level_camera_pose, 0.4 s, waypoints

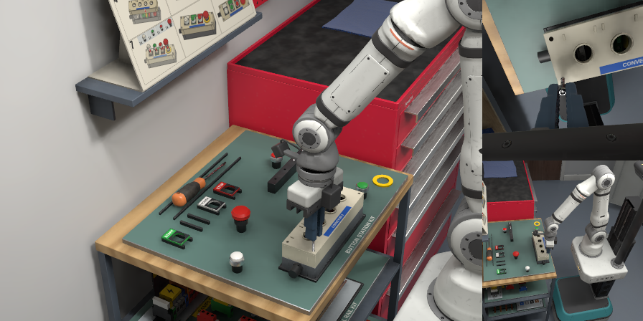R 110 876 1107, -1 100 0, 65 0 76, 8. Base. Camera 1799, -2 54 84, 100 3 0
R528719527499600500565500576008 B500500500

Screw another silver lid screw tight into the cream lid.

R528720527499600500565500576000
